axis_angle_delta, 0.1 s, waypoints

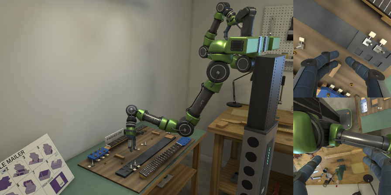R 222 -273 1647, -17 4 -98, 99 0 -17, 90, tips 0 -54 146, 12 53 147, -12 53 147. L 484 491 968, 2 -8 -100, -57 82 -8, 14, tips 0 16 146, 12 -15 147, -12 -15 146. Base. Camera -482 1393 1672, 66 -70 -27, -73 -68 1

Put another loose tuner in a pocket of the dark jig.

right position: 0.0 0.1 0.0; rotation: -0.05 -1.00 -0.01 0.5; gripper: 9.0; thumb: 0.0 0.0 0.0; index: 0.0 0.0 0.0; middle: 0.0 0.0 0.0
left position: 5.6 -7.2 -0.8; rotation: 0.05 -0.07 -1.00 16.1; gripper: 1.4; thumb: 0.0 0.1 0.0; index: 0.0 0.0 -0.1; middle: 0.0 0.0 0.0
base: 0.0 -0.1 0.0
